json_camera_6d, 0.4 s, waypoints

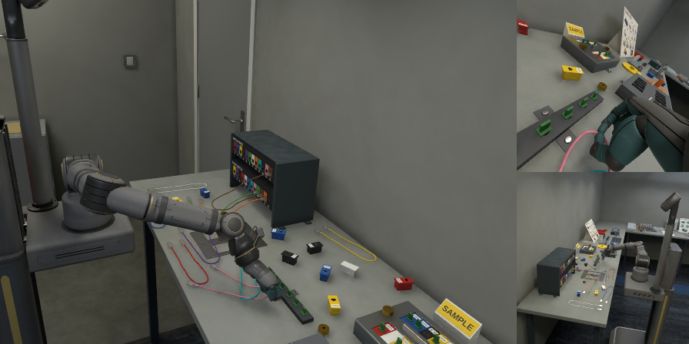R 33 324 1047, 16 85 50, 61 31 -73, 0, tips 15 31 90, 16 43 92, 5 38 53. Base. Camera 706, 5 -93 -36
{"arm": {"position": [0.033, 0.324, 1.047], "rotation": [0.775, -0.422, 0.470, 0.611, 0.313, -0.727], "gripper": 0.000, "thumb": [0.015, 0.031, 0.090], "index": [0.016, 0.043, 0.092], "middle": [0.005, 0.038, 0.053]}, "base": [0.000, 0.000, 0.000]}

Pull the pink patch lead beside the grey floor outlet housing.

{"arm": {"position": [-0.004, 0.243, 1.033], "rotation": [0.771, -0.420, 0.478, 0.617, 0.310, -0.723], "gripper": 0.000, "thumb": [0.016, 0.041, 0.085], "index": [0.018, 0.032, 0.085], "middle": [0.005, 0.038, 0.053]}, "base": [0.000, 0.000, 0.000]}
